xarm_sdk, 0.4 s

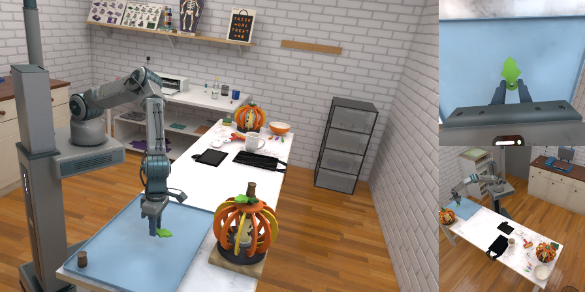R -2 -611 76, 1 -1 -100, -85 -53 0, 25. Base. Camera -506 -1310 738, 68 63 -38, 70 -70 11
arm.set_servo_cartesian([-2.1, -610.8, 76.1, -179.8, -0.5, -57.9])
arm.set_gripper_position(190)
base.move(0.0, 0.0, 0.0)

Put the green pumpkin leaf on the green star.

arm.set_servo_cartesian([87.3, -564.3, 98.2, -179.3, 0.1, -51.9])
arm.set_gripper_position(3)
